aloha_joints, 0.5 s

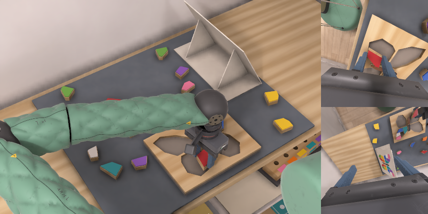R joints -19 131 33 106 129 -86 33, 666 -391 430, 0 0 -100, 0 100 0, 110. L joints 95 26 -99 127 -91 82 -153, 521 -50 60, 0 0 -100, 96 28 0, 41. Torso joints 561. Camera -71 392 1092, 59 -31 -75, -46 -89 0
[1.655, 0.448, -1.735, 2.221, -1.597, 1.424, -2.664, 0.38, -0.328, 2.291, 0.568, 1.843, 2.251, -1.505, 0.575, 1.00, 0.561]

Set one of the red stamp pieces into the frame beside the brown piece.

[1.642, 0.447, -1.746, 2.218, -1.616, 1.417, -2.663, 0.34, -0.328, 2.291, 0.568, 1.843, 2.251, -1.505, 0.576, 1.00, 0.561]
